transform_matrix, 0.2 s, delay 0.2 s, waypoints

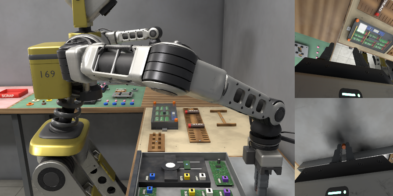R 491 -342 26, 0 0 -100, -13 -99 0, 13. L 307 428 171, 0 0 -100, 1 -100 0, 60. Base. Camera 177 -937 449, 6 96 -27, 100 -7 -3
right matrix: 0.992 -0.127 0.001 0.491 -0.127 -0.992 -0.002 -0.342 0.002 0.001 -1.000 0.026; gripper: 0.013
left matrix: 1.000 0.005 -0.003 0.307 0.005 -1.000 0.002 0.428 -0.003 -0.002 -1.000 0.171; gripper: 0.060
base: 0.000 0.000 0.000

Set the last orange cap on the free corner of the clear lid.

right matrix: 0.992 -0.129 0.001 0.484 -0.129 -0.992 -0.003 -0.312 0.001 0.003 -1.000 0.086; gripper: 0.000
left matrix: 1.000 -0.005 -0.002 0.308 -0.005 -1.000 0.003 0.428 -0.002 -0.003 -1.000 0.171
